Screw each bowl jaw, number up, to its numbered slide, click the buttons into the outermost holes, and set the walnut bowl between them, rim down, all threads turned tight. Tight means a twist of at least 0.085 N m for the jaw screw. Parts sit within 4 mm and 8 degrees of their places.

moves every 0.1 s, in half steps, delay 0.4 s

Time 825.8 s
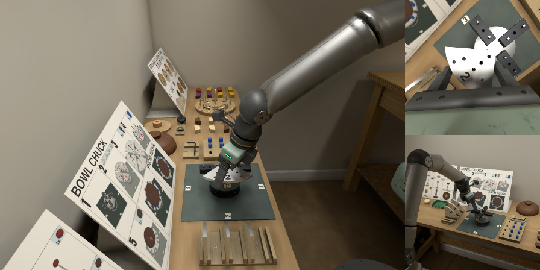C530 R513614389475595518558500581086e604509376

R500514500502500500500
R500510500
R500508500
R502508500
R502508500
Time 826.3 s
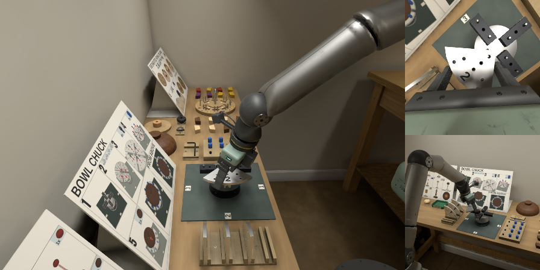C530 R513616389475595518558500581086e603509376

R500508500
R500510500
R500508500
hold
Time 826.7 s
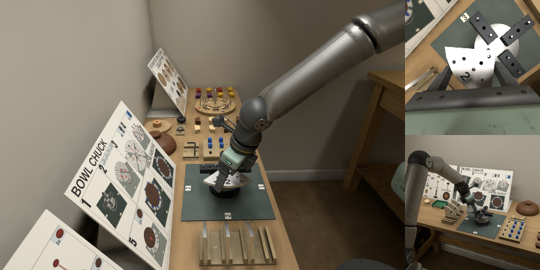C530 R513618389475595519558499581086e602510375

hold
R500502498500500500510
R498500498500500500504
hold
hold
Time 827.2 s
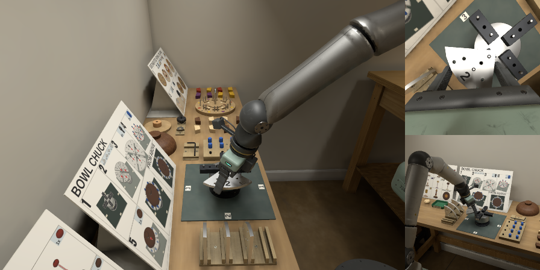C530 R513620389475595519558499581086e601511375

hold
hold
hold
R500492500
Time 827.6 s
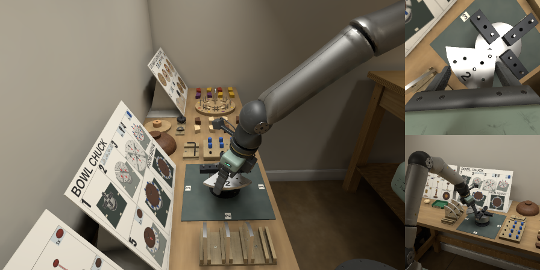C530 R513620389475595519558499581090e601511375

R502482498498502502500
R505460493494518509500
R513442484488536520500
R525440458477544541500
R537452437462546558520
R545472424444552557500
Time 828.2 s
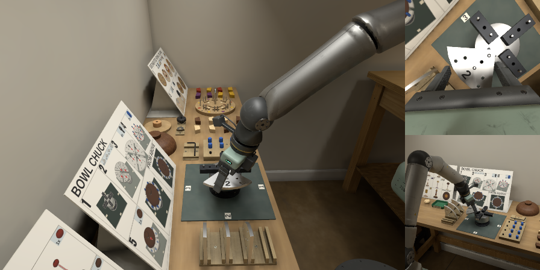C530 R513617388474595518560501580090e602510375

R548492423429556551500
R541508426420558543500
R536518431415560534500e494496546
R528526440412560530500e470512531
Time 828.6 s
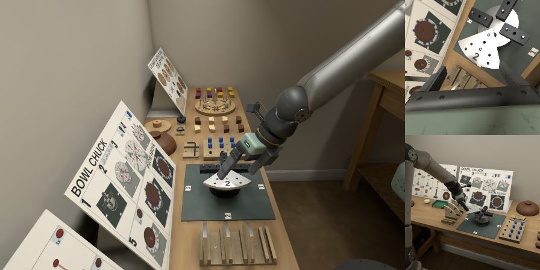C530 R520605378448585509576541550110e618499370

R524534441410560527500e447528515
R517540450410560527500e425546501
R507542457414560528500
R497542467422554527500
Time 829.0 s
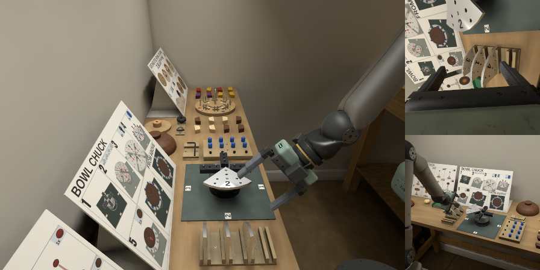C530 R529607362425565492565573477110e625494376

R492538478435546524500
R488528490454534519500
R487518496473522514500
R492510501489510506500
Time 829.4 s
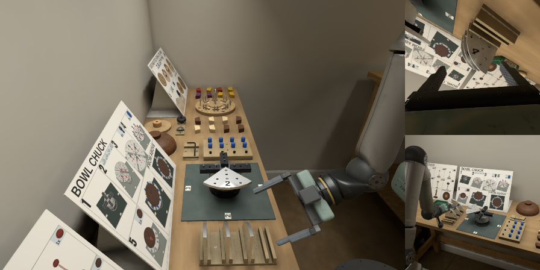C530 R532616352410543494526544414110e610504376

hold
R500498500
hold
hold
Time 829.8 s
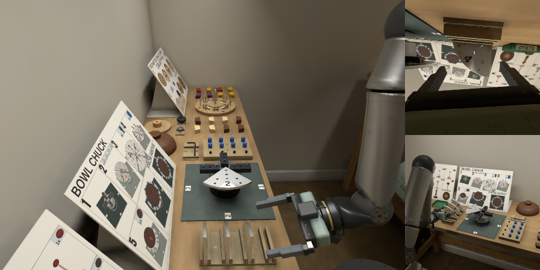C530 R530622350405531505500516401110e596517374

R484514499
R470528499
R464534500
R467528501
R478520500
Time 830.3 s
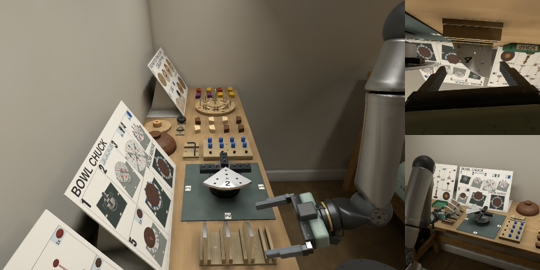C530 R530622350405531505500516401110e595518374

R488510500
hold
hold
R500500500498500500462
